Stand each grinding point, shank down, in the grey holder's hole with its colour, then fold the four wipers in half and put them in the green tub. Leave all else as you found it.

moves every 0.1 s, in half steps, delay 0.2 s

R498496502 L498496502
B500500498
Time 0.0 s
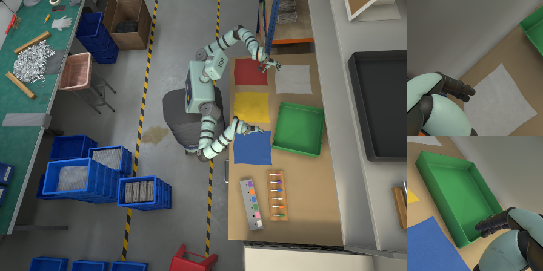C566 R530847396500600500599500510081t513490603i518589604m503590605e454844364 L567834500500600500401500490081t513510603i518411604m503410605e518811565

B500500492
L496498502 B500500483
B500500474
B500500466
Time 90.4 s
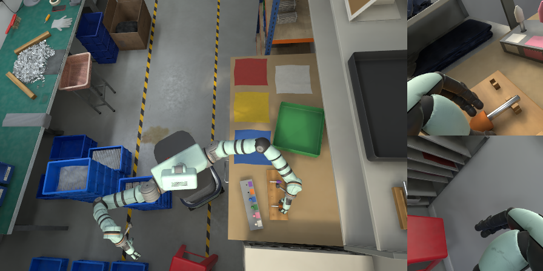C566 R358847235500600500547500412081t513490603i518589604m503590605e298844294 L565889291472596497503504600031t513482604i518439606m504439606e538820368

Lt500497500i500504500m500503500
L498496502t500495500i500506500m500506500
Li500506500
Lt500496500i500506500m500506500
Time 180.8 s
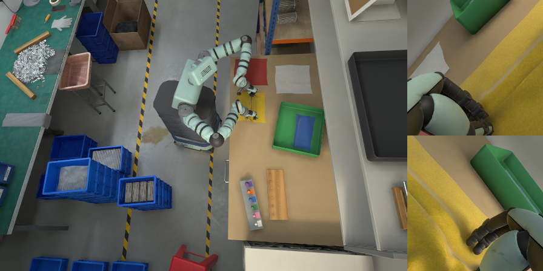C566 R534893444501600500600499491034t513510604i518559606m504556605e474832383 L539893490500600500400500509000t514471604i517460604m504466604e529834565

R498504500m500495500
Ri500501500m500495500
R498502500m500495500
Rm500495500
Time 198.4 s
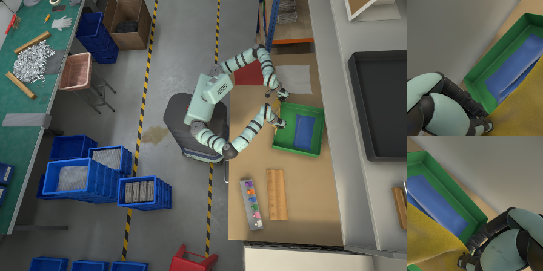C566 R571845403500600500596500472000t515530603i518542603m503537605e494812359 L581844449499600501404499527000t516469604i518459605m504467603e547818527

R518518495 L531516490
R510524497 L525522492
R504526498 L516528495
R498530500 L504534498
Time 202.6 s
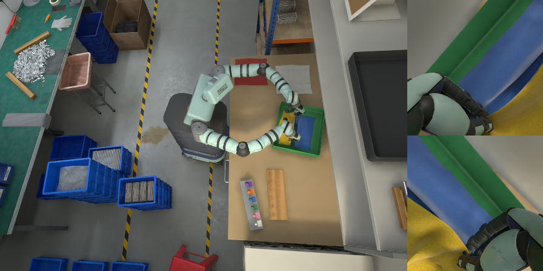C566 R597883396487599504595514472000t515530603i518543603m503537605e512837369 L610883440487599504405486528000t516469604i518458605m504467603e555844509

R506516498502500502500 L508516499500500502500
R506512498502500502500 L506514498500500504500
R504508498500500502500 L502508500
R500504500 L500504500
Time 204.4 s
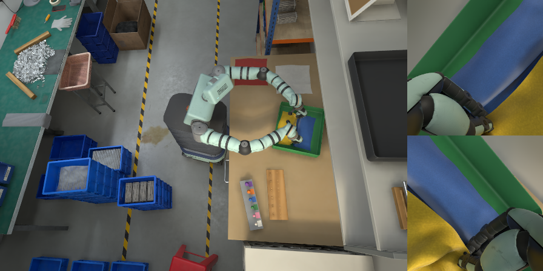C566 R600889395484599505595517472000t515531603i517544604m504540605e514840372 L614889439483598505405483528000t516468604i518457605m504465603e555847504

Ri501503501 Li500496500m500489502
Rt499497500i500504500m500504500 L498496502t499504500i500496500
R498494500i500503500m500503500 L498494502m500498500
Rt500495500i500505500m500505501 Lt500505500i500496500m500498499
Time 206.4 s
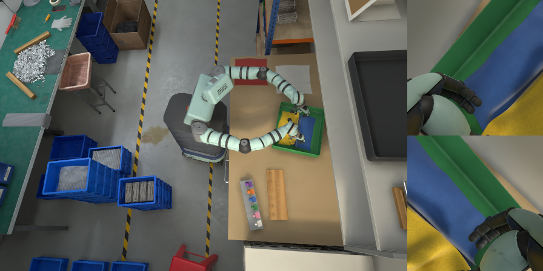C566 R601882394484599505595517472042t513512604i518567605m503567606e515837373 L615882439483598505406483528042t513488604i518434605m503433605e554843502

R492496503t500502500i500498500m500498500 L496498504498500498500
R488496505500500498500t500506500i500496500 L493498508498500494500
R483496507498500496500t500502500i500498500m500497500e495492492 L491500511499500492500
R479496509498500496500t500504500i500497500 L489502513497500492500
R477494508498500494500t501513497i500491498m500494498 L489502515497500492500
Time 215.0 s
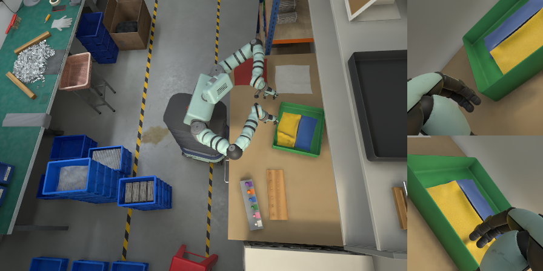C566 R561867422500600499600500492047t512510604i518569605m503569605e499819359 L565867467500600500400500508046t512490604i518431605m503431605e544823545

B491516500
L495496508 B487524500
B482532500
B478539500
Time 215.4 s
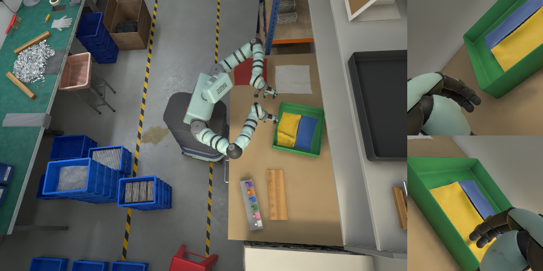C566 R560867426500600500600500492047t512510604i518569605m503569605e497818366 L564867472500600500400500508046t512490604i518431605m503431605e542823552

B475545500
B473550500
B471554500
B469557500
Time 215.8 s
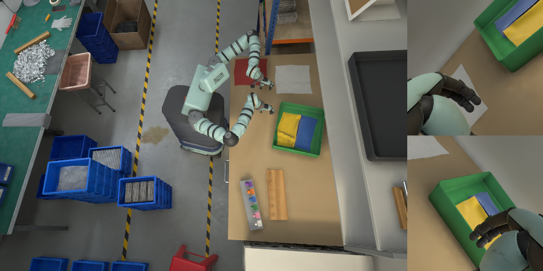C566 R555867447500600500600500492047t512510604i518569605m503569605e492818388 L559867493500600500400500508046t512490604i518431605m503431605e537823574

B468559500
B467559500
B468558500
B469556500
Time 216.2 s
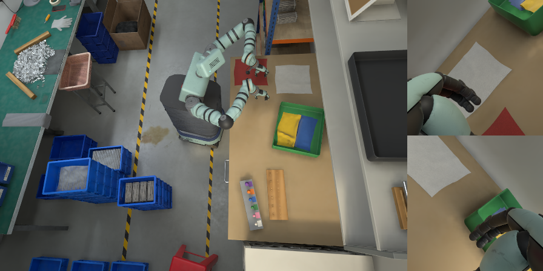C566 R549867476500600499600500492047t512510604i518569605m503569605e486818417 L553867522500600500400500508046t512490604i518431605m503431605e531823603

B471553500
B474549500
B477543500
B480536500
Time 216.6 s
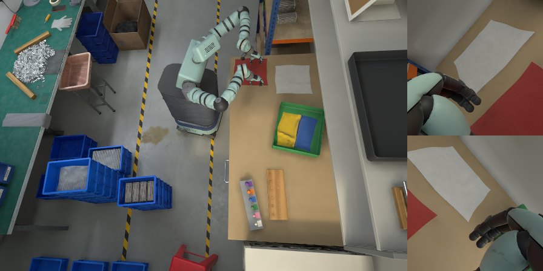C566 R543867504500600499600500492047t512510604i518569605m503569605e481819443 L547867549500600499400500508046t512490604i518431605m503431605e526823629

B484529500
B488521500
B492513500
B497506500
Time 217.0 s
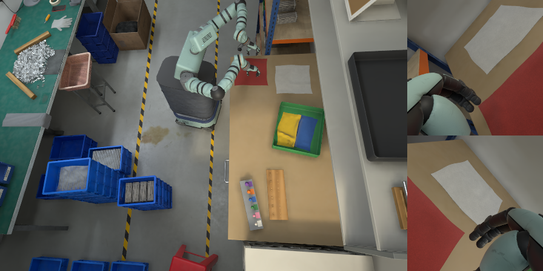C566 R540867521500600499600500492047t512510604i518569605m503569605e477819458 L543867566500600499400500508046t512490604i518431605m503431605e522823644

hold
hold
hold
hold
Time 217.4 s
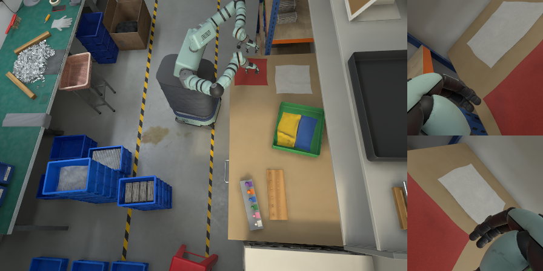C566 R539867523500600500600500492047t512510604i518569605m503569605e477819460 L543867568500600500400500508046t512490604i518431605m503431605e522823646

hold
hold
hold
R498502500 L498502500
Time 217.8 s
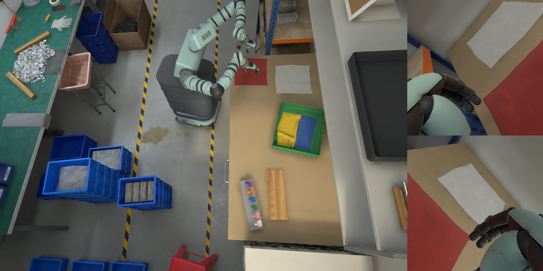C566 R539867523500600499600500492047t512510604i518569605m503569605e477819460 L543867569500600500400500508046t512490604i518431605m503431605e522823646

R498506500 L498506500
R496514500 L496514500
R496522500 L496522500
R498528500 L496528500
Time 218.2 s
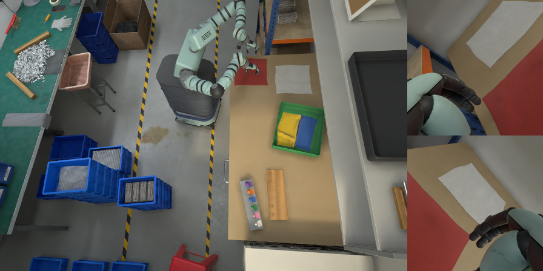C566 R539868523500600499600500492047t512510604i518569605m503569605e477820460 L543868568500600500400500508046t512490604i518431605m503431605e522824646

R498532500 L496532500
R496536500 L498534500
R496534500 L498534500
R498534500 L496536500
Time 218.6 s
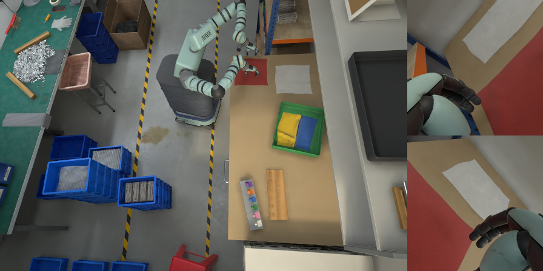C566 R539876523500600499600500492047t512510604i518569605m503569605e479823459 L543875568500600500400500508046t512490604i518431605m503431605e524828645

R498534500502500500500 L496534500
R498534500 L498534500
R498532500 L498534500
R496530500 L496530500
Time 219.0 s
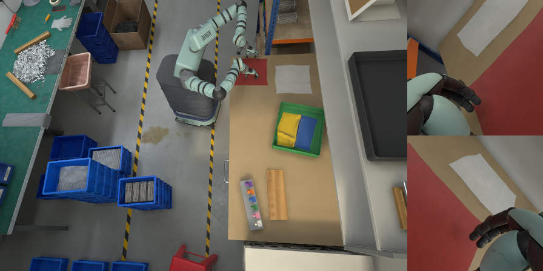C566 R539884523500600500600500492047t512510604i518569605m503569605e480828459 L542884568500600500400500508046t512490604i518431605m503431605e526832645

R496526500 L496526500
R498516500 L498516500
R498508500 L498508500
hold
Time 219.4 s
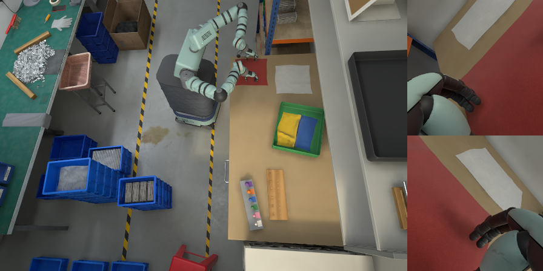C566 R539891522500600500600500492047t512510604i518569605m503569605e482832459 L542891568500600500400500508046t512490604i518431605m503431605e527836644

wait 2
L498498500
hold
R500498500
hold
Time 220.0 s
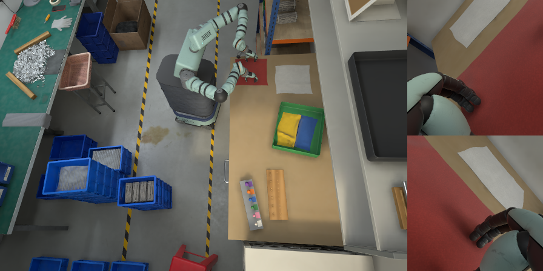C566 R539892522500600500600500492047t512510604i518569605m503569605e482832459 L542892568500600500400500508046t512490604i518431605m503431605e527836644

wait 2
R498498500
R498500500 L498500500
R498502500 L498504500
R498504500 L498504500
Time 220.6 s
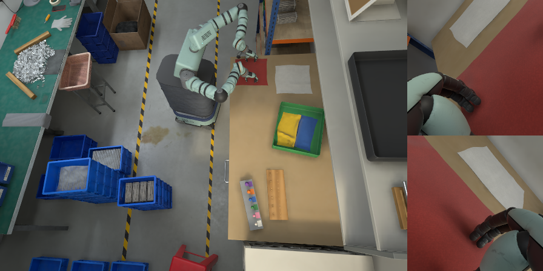C566 R539892522500600500600500492047t512510604i518569605m503569605e482833459 L542892568500600500400500508046t512490604i518431605m503431605e527836644

R498504500 L498504502
Rm501501500 L498506500
L498504500t500501500
hold
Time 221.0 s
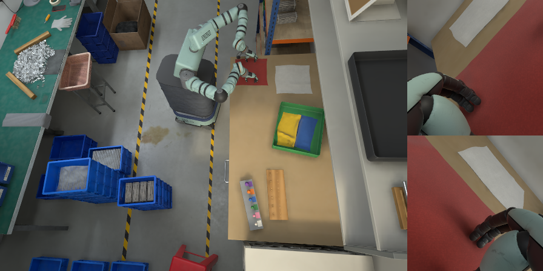C566 R539893522500600500600500492047t512510604i518569605m503569605e482833459 L542893568500600500400501508046t513490604i518431605m503431605e527837644

R498504500500500500500t500505500i500495500m500495500 Lt500495500i500505500m500505500
hold
Ri500495500 Li500505500
R498502500t500505500i500495500m500496500 Lt500495500i500505500m500505500
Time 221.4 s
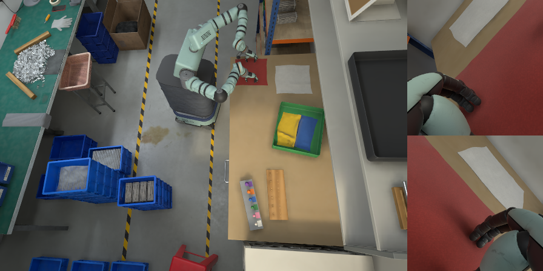C566 R539893522501600500600499492044t512510604i518567605m503567605e482833459 L542893568500600500400500508044t512489604i518434605m503433605e527837644

Ri500495500m500496500 Li500505500
Rt500505500i500495500m500496500 Lt500499500m500504500
Ri500494500m500496500 L498502502t501500500i500505500m500504500
R498504500t500505500m500496501 Li500505500m500504500
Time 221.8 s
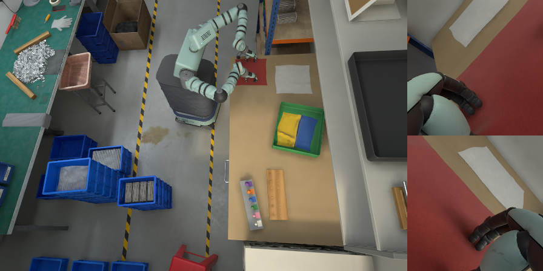C566 R539893522501600500600500492039t512513604i518565606m503562605e482833459 L542893568500600499400500508040t512489604i518436605m503437605e527837644

Ri500494500m500496501 Li500505500m500504500
R498502500t501505500i500493499m500495500 Li500506500m500504500
Rt501505500i500493500m500494500 Lm500504500
Rt500505500i500494500m500494500 L496504500i499501499m500504500
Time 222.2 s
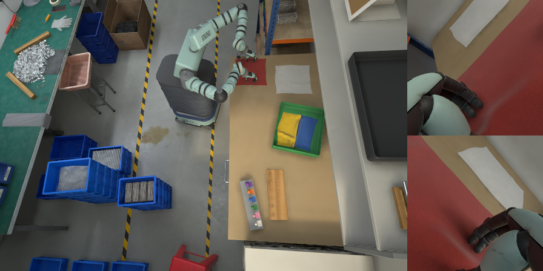C566 R539893522501600500600499492031t512516605i518560606m503558606e482833459 L543893568501600499400501508037t513489604i518438606m503441605e527837644

Rt500506500i500494500m500495500 Lm500504500
R498504500t500506500i500493500m500494500 L496504500502500502500m500504500
Rt500506500i500492500m500494500 Lm500504500
Rt500507499i500495499m500494499 L498502500i500499500m500504500
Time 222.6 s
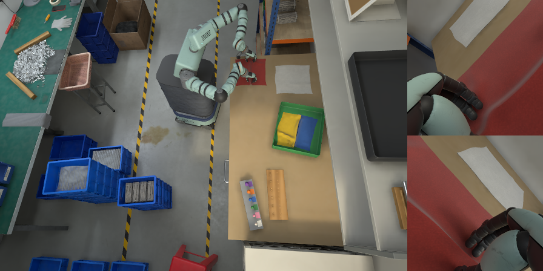C566 R539892522501600500600499492021t512520605i518555606m503552606e482833459 L542893568500600500400500508034t513489604i517439605m503445605e527837644

R496504500t500506500i500497499m500494500 Lm500504500
Rt500505500m500495500 Lm500504500
Rt500505500m500495500 Lm500504500
Rt500506500m500494500 L496502502t500498500m500500501
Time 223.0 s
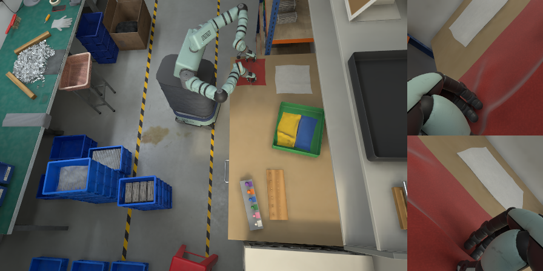C566 R539892522501600500600499492010t513527605i518553606m503545606e482833459 L543893568500600500400500508033t513489604i517439605m503449605e527837644

Rt500506499m500494499 Lt501485498i500507499m500503499
Rt500507499m500499499 Lt502473494i500515497m501507497
Rt500507499 L498504500t503466489i500521494m501511495
Rt501508497i499495498m500497498 Lt503473490i499517494m500511496
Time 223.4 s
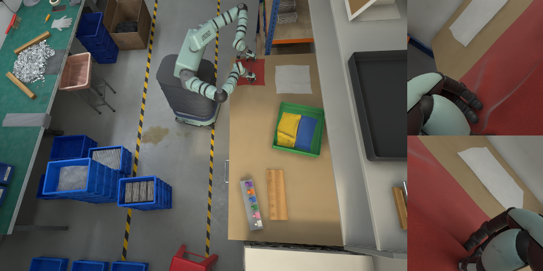C566 R539892523501600500600499492004t512530605i518551606m503541606e482833459 L542893568500600500400500508015t513477603i517446604m504452604e527837644

R498502500t502520492i499486495m501491496 Li499512496m500509497
Rt504530484i499480491m501487494 L498502500t502483492i499512495m500511497
Rt505532482i499483491m501486493 Lt502481491i500513495m501511496
R498504500 Lt502480490i501514494m502511496
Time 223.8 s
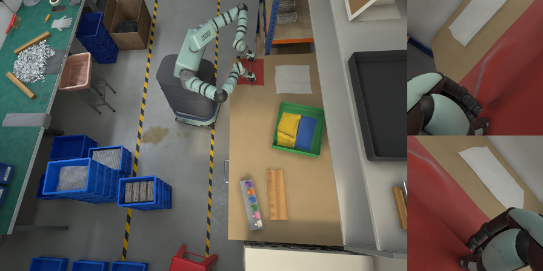C566 R539893523500600500600500492000t512533604i517543603m504542605e482833459 L542893568500600500400500508000t514466601i516454602m502457603e527837644

L498504502t502478489i501515493m503511496
R498502500 Li498515493m503511496
Ri499485492 L498504500t500476488m502511495
Li497516492m502511495
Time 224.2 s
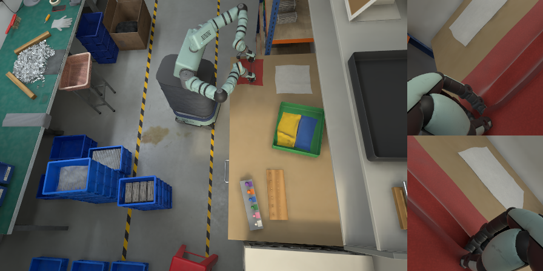C566 R539892523500600500600500492000t512533604i517543603m504542606e482833459 L542893568500600500400500508000t516467602i519455603m502460604e527837644

Lt500475487i497516492m502512495
hold
Lt500474487i498517492
hold
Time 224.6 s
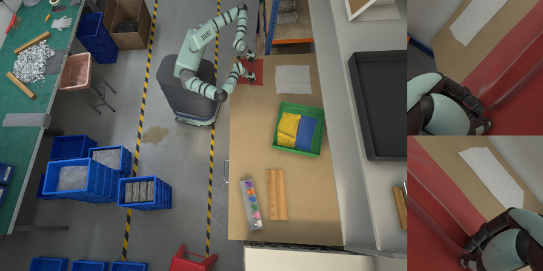C566 R539892523500600500600500492000t513533604i518543603m504541606e482833459 L543893568500600500400500508000t517467602i517455603m503462604e527837644

Li500517492
Lt500474486i499518491
Lt500473486
R500500500 L496504500
R500496500 L496500500
R498488500 L496492500i498519490
R498476500 L496480500
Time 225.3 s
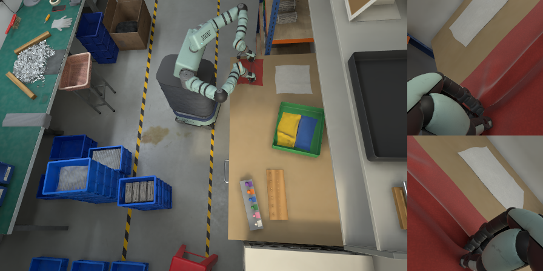C566 R539892523500600500600500492000t513533604i518543603m504541606e482833459 L543893568500600500400500508000t517467603i518455604m503462605e527837644

R496466500 L496466500t500472485m502512493
R496462500 L496460500
R498460500 L498460500
R498460500 L500458500m502511493
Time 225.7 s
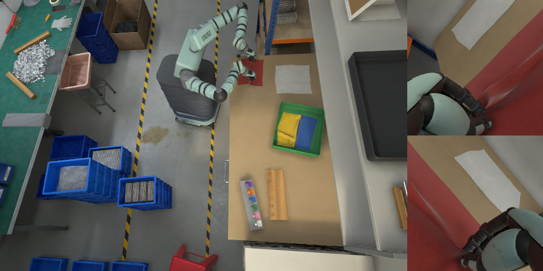C566 R539886522500600500600500492000t513533604i518543603m504541606e481829459 L542887568500600500400500508000t517467603i518456604m503462605e526833644

R498460500 L500458500
R498460500 L498460500
R498458500 L496458500
R498460500 L498458500
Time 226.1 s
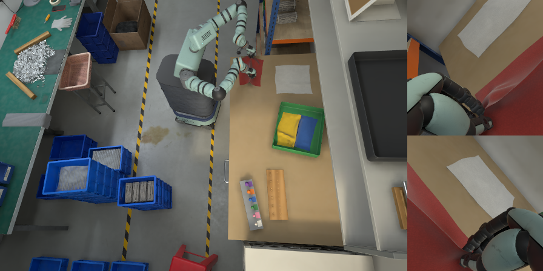C566 R539878522500600500600500492000t513533604i518543603m504541606e479825459 L542878568500600500400500508000t517467603i518456604m503462605e524828645

R498460500 L498460500
R500460500 L498460500
R500460500 L498460500
R498460500 L498460500
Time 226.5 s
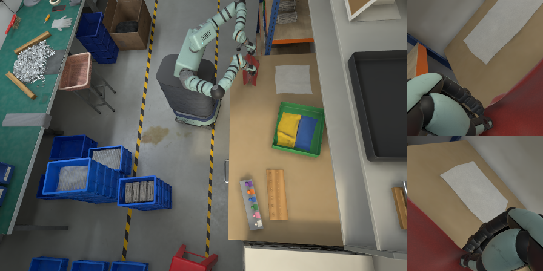C566 R539869522500600500600500492000t513533604i518543603m504541606e477820459 L542870568500600500400500508000t517467603i518456604m503462605e523824645

R496458500 L498458500
R498460500 L498458500
R498460500 L498458500
R498460500 L498460500
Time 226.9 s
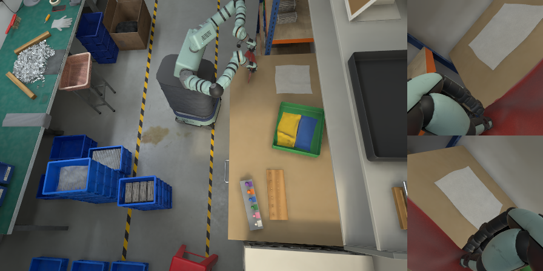C566 R539860522500600500600500492000t513533604i518543603m504541606e476816460 L542861568500600500400500508000t517467603i518456604m503462605e521820645

R498458500 L498460500
R498460502500502502500 L498458500
R498462500 L498460500
R498466500 L498466500
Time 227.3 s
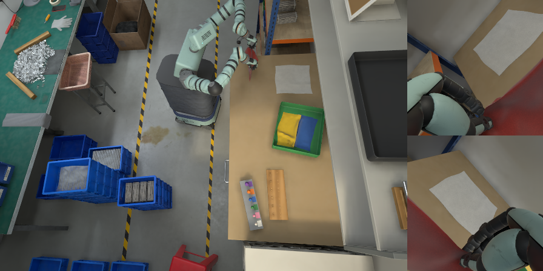C566 R539852522499600500600501492000t513533604i518543603m504541606e474812462 L543852568500600500400500508000t517467603i518456604m503462605e519816645

R498472500 L498472500
R498482500 L498482500
R498488500 L498488500
hold
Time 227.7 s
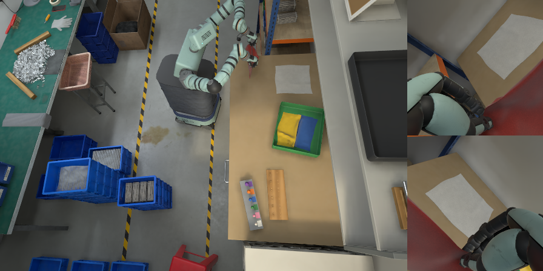C566 R539846522499600500600501491000t513533604i518543603m504541606e474810463 L543847568500600500400500508000t517467603i518456604m503462605e518813645

hold
hold
hold
hold
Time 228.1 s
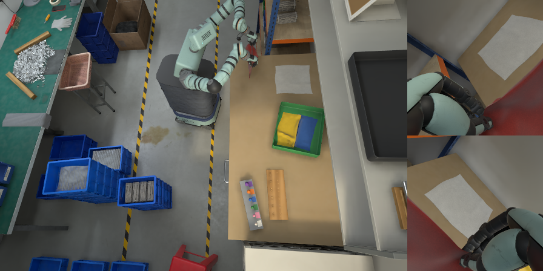C566 R539846522499600500600501491000t513533604i518543603m504541606e474810463 L543846568500600500400500508000t517467603i518456604m503462605e518813645

hold
hold
hold
hold
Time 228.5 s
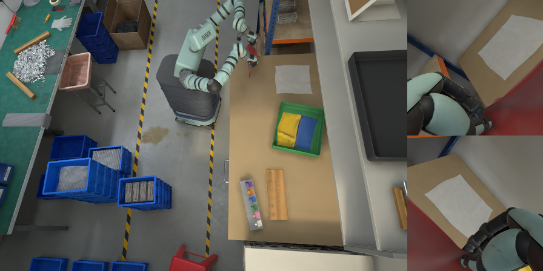C566 R539846522499600500600501491000t513533604i518543603m504541606e474810463 L543846568500600500400500508000t517467603i518456604m503462605e518813645

hold
hold
hold
hold
